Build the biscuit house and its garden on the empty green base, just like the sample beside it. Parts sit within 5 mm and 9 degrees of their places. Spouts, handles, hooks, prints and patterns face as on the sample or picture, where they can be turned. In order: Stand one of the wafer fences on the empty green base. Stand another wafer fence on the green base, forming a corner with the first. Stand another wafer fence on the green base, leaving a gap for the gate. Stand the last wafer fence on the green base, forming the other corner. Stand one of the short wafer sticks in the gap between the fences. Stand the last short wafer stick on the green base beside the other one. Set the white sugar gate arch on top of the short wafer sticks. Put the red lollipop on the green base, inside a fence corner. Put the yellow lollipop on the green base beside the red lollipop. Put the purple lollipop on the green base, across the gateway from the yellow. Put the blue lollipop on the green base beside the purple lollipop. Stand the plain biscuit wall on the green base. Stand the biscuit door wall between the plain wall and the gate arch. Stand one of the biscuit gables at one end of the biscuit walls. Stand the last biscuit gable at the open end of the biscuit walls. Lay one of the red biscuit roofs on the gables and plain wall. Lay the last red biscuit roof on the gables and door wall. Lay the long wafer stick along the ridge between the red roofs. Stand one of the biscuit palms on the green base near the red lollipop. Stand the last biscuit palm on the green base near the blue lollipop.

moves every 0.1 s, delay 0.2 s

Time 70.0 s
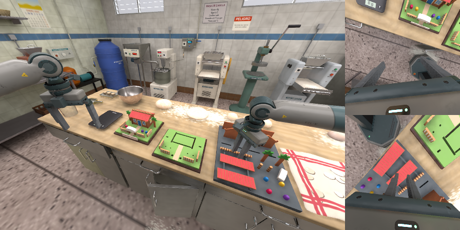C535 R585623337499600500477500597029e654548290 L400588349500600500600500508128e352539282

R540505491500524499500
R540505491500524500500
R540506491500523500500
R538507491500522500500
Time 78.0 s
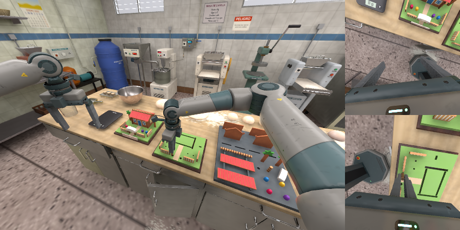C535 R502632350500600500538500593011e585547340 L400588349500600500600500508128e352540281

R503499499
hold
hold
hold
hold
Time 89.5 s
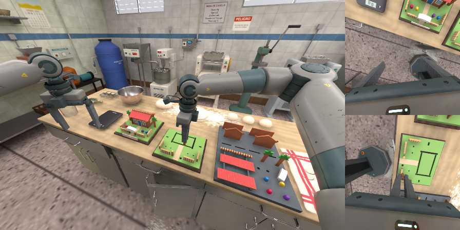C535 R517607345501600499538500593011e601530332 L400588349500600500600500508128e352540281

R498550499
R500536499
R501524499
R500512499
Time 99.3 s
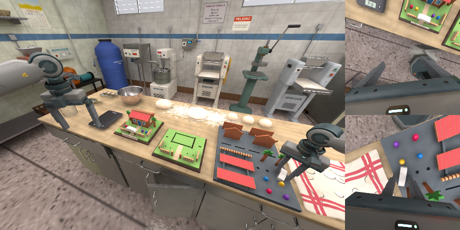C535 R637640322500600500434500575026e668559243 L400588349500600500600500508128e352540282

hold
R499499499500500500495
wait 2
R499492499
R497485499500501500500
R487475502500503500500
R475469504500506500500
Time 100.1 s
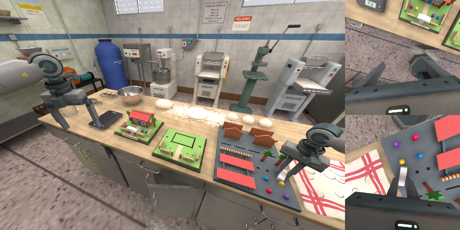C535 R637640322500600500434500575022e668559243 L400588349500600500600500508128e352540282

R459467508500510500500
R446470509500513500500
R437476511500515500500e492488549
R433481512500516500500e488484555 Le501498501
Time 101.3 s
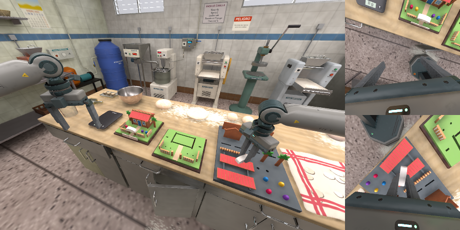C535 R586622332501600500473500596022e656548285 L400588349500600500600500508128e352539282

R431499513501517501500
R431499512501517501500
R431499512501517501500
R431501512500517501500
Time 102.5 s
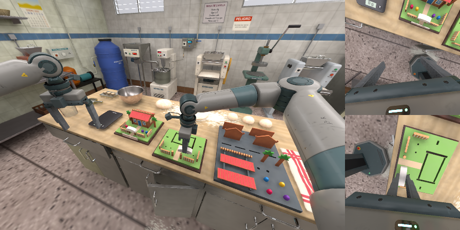C535 R517624346501600499531500595022e599540335 L400588349500600500600500508128e352539281

hold
hold
hold
hold
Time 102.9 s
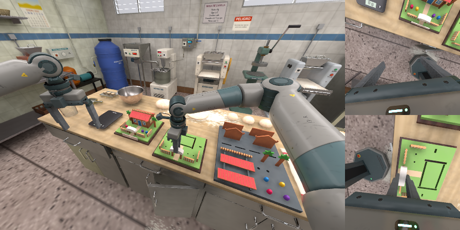C535 R508627348500600500538500593022e591542338 L401588349500600500600500508128e352539281

hold
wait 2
R503500499
hold
hold
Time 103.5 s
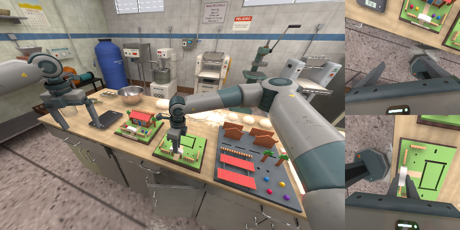C535 R508627348500600500538500593022e591542338 L400588349500600500600500508128e352539281

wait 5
R501500499
R501502499
R500503499
R500504499
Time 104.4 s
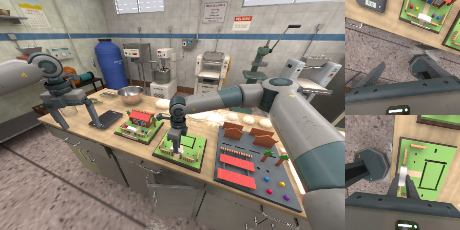C535 R509627348500600500538500593022e591542338 L400588349500600500600500508128e352539281

R501505499
R501505499
R501505499
R501505499
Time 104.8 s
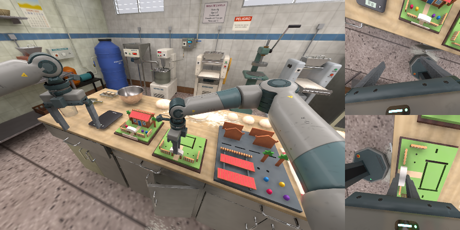C535 R508629348500600500538500593022e591543338 L400588349500600500600500508128e352539281

hold
R502502499
hold
hold
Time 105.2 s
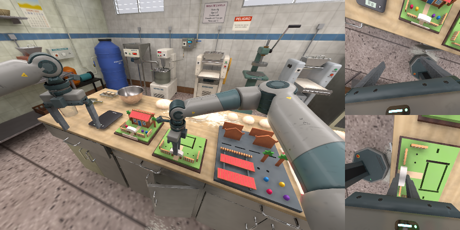C535 R508631348500600500538500593022e591545338 L400588349500600500600500508128e352539281

hold
R501500499500500500510
R501500499500500500509
hold
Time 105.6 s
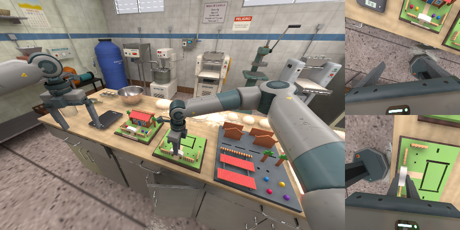C535 R509631348500600500538500593022e591545338 L400588349500600500600500508128e352539281

R501499499
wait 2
R501493499
R502486499
R505479497
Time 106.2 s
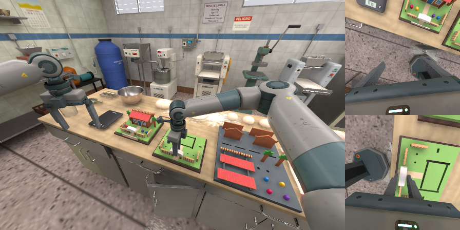C535 R509631348500600500538500593031e591545338 L400588349500600500600500508128e352539281

R512476494
R525478488
R540482482
R553488477e549492479
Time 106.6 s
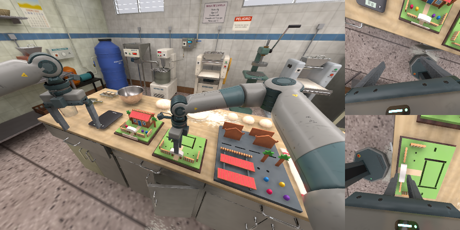C535 R511625347500600500538500593031e593542337 L400588349500600500600500508128e352539281

R559493474499500500504
R562498472
R562501472
R563503472
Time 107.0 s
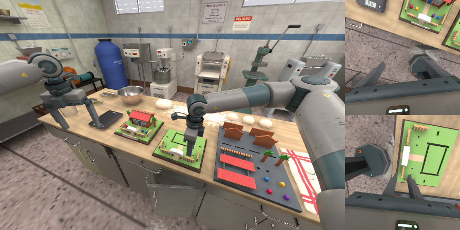C535 R527621340500600500538500593035e608539331 L400588349500600500600500508128e352539281

R562505473e556507459
R562506472
R562507472
R562508472
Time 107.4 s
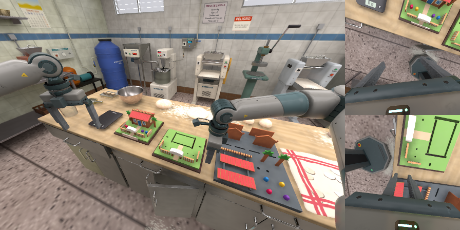C535 R548622331500600500538500593035e629541318 L400588349500600500600500508128e352539281

R562509472
R562510472
R561511473
R561511472
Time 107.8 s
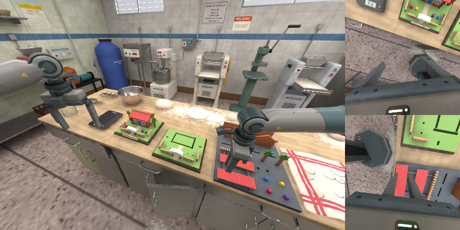C535 R567625323499600500538500593035e648546299 L400588349500600500600500508128e352539281

R560512473
R559513473
R556514475
R549513478
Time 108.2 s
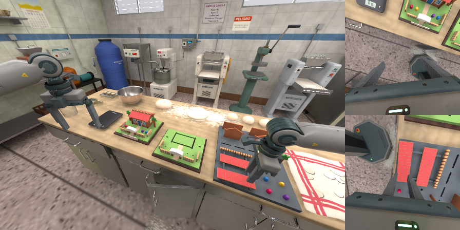C535 R590629312499600500538501593035e662553273 L400588349500600500600500508128e352539282

R540512481
R528510487
R518508491
R509505495
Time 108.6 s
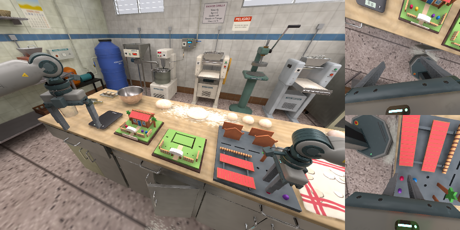C535 R606634306499600499538501593035e668558250 L400588349500600500600500508128e352539282

hold
hold
hold
hold
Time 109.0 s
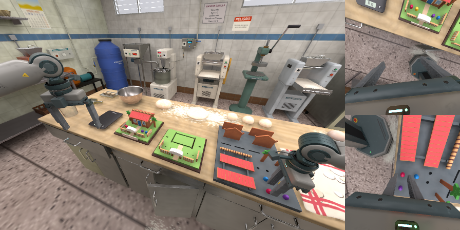C535 R609636304500600499538501593035e668559244 L400588349500600500600500508128e352539282

hold
R499499500
R498499500
hold
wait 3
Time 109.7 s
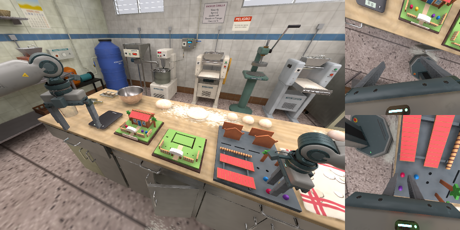C535 R609636304500600499538501593035e668559244 L400588349500600500600500508128e352539282

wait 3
R500503498
R501508498
R501513498
R501516499
R500514499
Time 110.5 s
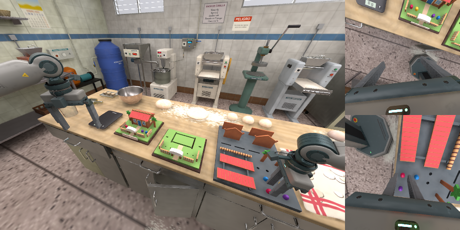C535 R609637304500600499538501593035e668559244 L400588349500600500600500508128e352539282

R500511500501500500500
hold
hold
hold
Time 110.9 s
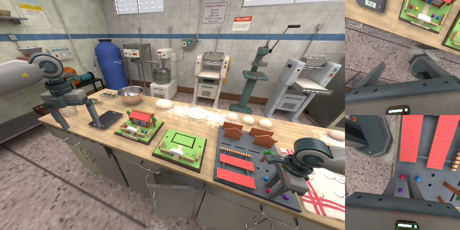C535 R609642304500600499538500593035e668559245 L400588349500600500600500508128e352539282

R500499498500500500478
hold
hold
hold
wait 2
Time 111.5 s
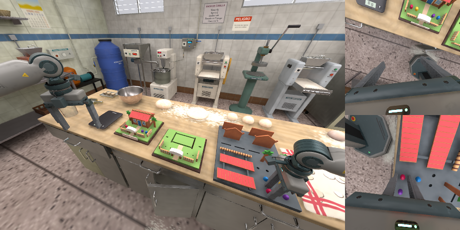C535 R609643304500600500538500593035e668559245 L400588349500600500600500508128e352539282

hold
hold
R499499499500500500494
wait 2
R500494499
R500488499
R499478500
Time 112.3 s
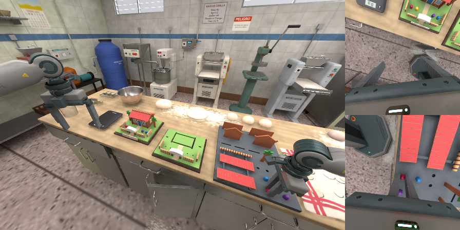C535 R609643304500600500538500593018e668559245 L400588349500600500600500508128e352539282

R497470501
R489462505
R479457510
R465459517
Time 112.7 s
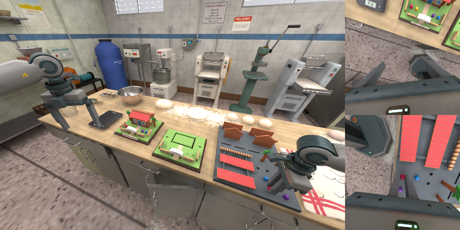C535 R609637304500600500538500593018e668559244 L400588349500600500600500508128e352539282

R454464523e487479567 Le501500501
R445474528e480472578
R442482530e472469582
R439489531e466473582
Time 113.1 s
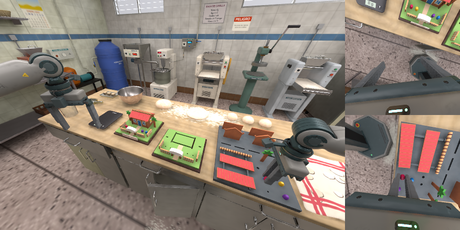C535 R599624309500600500538500593018e666556258 L400588349500600500600500508128e352539282

R438494530e461479578
R438497531e456482574
R438498531e452484569
R438498532e447485565
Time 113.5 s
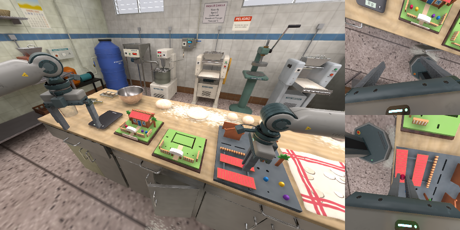C535 R579619320501600499538500593018e656546285 L400588349500600500600500508128e352539282

R438498531
R438497531
R439497531
R439498531
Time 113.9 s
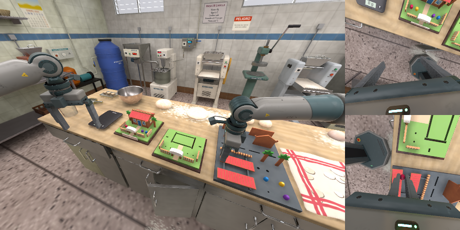C535 R559618331501600499538501593018e639540308 L400588349500600500600500508128e352539281

R439498531e439496541
R439498531e440495536
R439498531
R439499531
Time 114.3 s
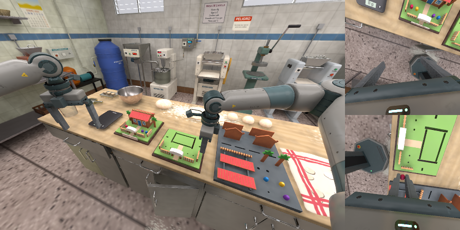C535 R538618342501600499538501593018e619538324 L400588349500600500600500508128e352539281

R439501531
R440505531
R442511531
R447521528
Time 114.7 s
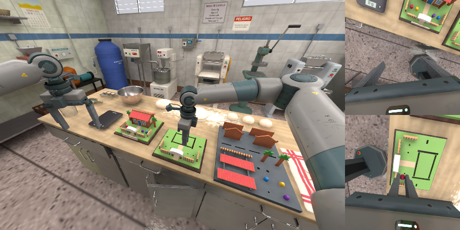C535 R517618353501600499538501593018e599538335 L400588349500600500600500508128e352539281

R455530524
R468536518e460524509
R481537511e475521505
R492530505e486517503
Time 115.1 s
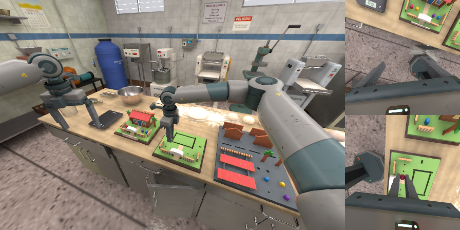C535 R498624363501600499538501593018e579543341 L400588349500600500600500508128e352539281

R498521502e492514502
R500511500
hold
hold
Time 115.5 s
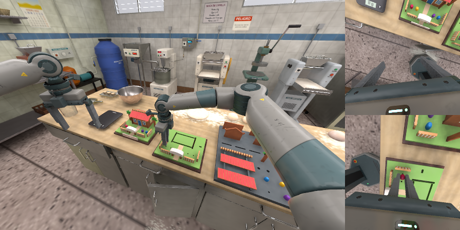C535 R493635366500600500538500593018e572549342 L401588349500600500600500508128e352539281

hold
hold
hold
hold
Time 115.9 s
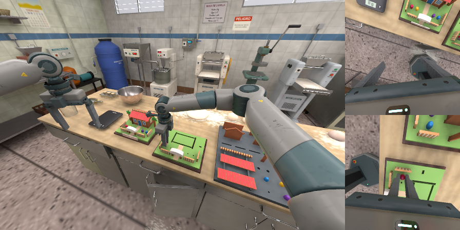C535 R493636366500600500538500593018e572550342 L401588349500600500600500508128e352539281

R502499499
R503499499
hold
hold
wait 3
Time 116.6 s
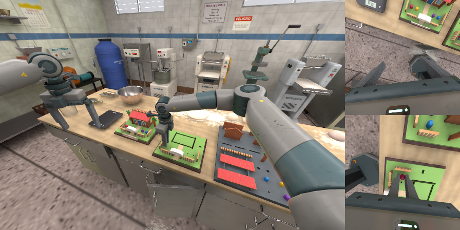C535 R493636366500600500538500593018e573550342 L401588349500600500600500508128e352539281

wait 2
R501500499500501500500
R501502499
R501504499501501500500
R501505499
R501505499
R501505499
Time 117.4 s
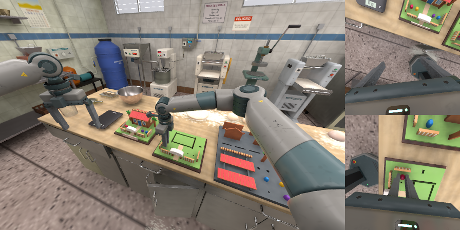C535 R493637366500600500539500592018e573550342 L401588349500600500600500508128e352539281

R501505499
R501505499
R501505499
R501505499
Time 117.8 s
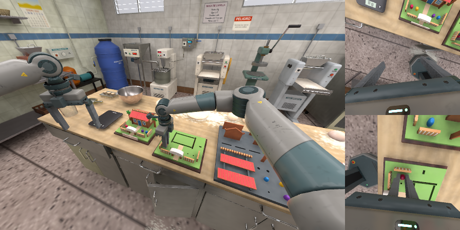C535 R493639366500600500539499592018e572551342 L401588349500600500600500508128e352539281

R501504499
hold
hold
hold
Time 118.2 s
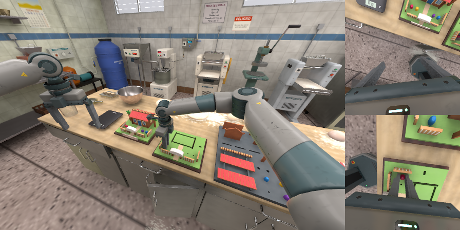C535 R493641366500600500539500592018e572552342 L401588349500600500600500508128e352539281

hold
R501500499500500500510
hold
hold
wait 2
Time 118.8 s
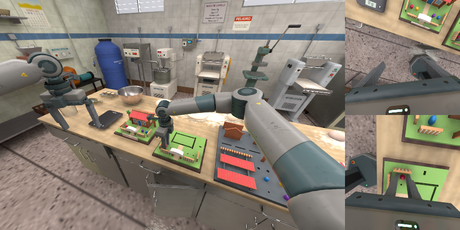C535 R493641366500600500539500592028e572553342 L401588349500600500600500508128e352539281

hold
R501492499
R502483499
R504468498
R509456495
R520449491
R533449486
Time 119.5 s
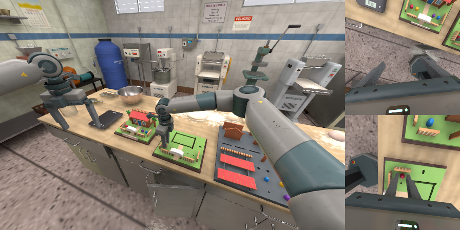C535 R493637366500600500539499592028e573550342 L401588349500600500600500508128e352539281

R546456481
R555465477
R562475474e558485481
R565483473499500500507e562489477
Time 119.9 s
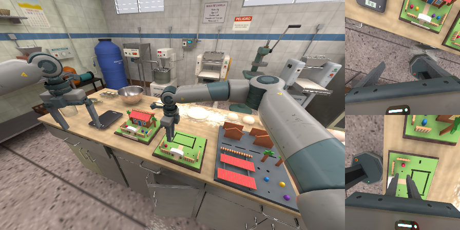C535 R502620363500600501539499592028e584540339 L401588349500600500600500508128e352539281

R566490473
R567495472
R567499472
R568502472
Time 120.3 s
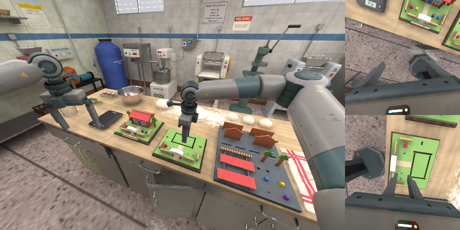C535 R520614355500600501539499592035e605535331 L400588349500600500600500508128e352539281

R567505472e559509460
R567506473e557509456
R566507473e554512453
R566509473e552514449
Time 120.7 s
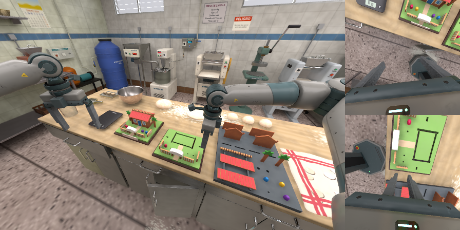C535 R542614346499600501539499592035e626538319 L400588349500600500600500508128e352539281

R565511472e549517446
R565512473e545518443
R565513472499499499500e542519440
R565514473
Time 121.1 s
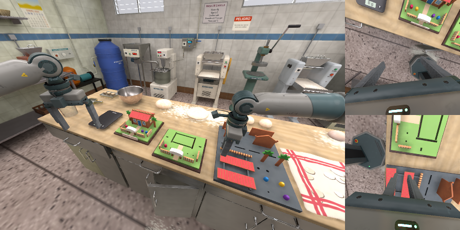C535 R565616337499600501539500592035e645542301 L400588349500600500600500508128e352539281

R564515473
R564516473
R564517473
R563518474
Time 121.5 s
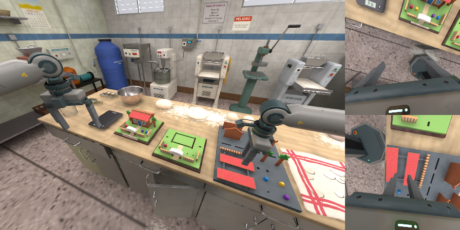C535 R589622327499600500538500593035e659549279 L400588349500600500600500508128e352539282

R562519474
R559519475
R552518478
R543517482
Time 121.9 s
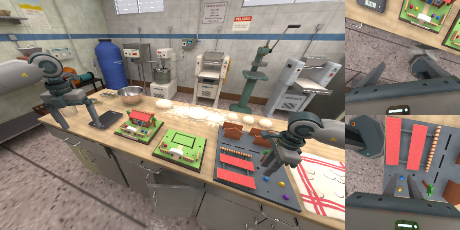C535 R608627320499600500538500593035e667556255 L400588349500600500600500508128e352539282

R530513487e501509472
R519510491
R510506495
hold
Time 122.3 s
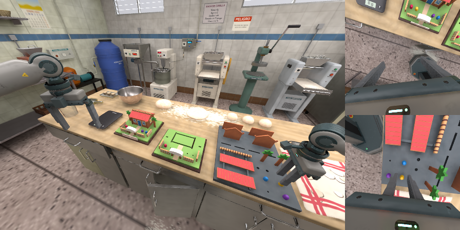C535 R626634312500600500538500593035e668560239 L400588349500600500600500508128e352539282

hold
hold
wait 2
R498499499
R497499499
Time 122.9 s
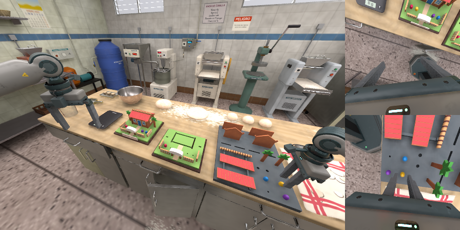C535 R629636311500600500538500593035e668561236 L400588349500600500600500508128e352539282

hold
hold
hold
hold
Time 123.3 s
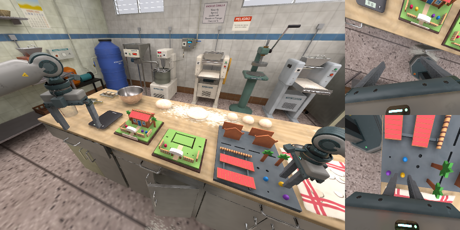C535 R628636311500600500538500593035e668561237 L400588349500600500600500508128e352539282

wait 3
R500503499
R501507499
R501513499
R501516499
R500514499
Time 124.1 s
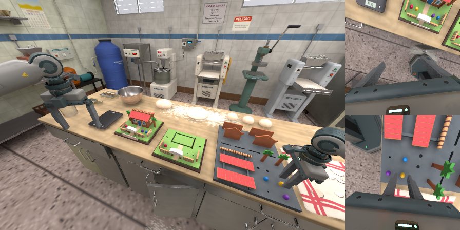C535 R629638311500600500538500593035e668561237 L400588349500600500600500508128e352539282

R500510499
R500505499
R500502499
hold
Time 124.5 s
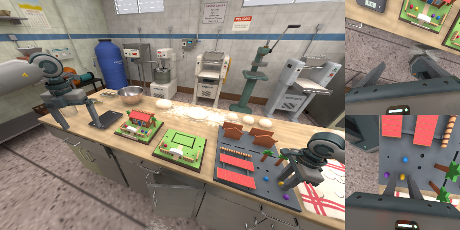C535 R629642311500600500538500593035e668561237 L400588349500600500600500508128e352539282

R499499499500500500479
hold
hold
hold
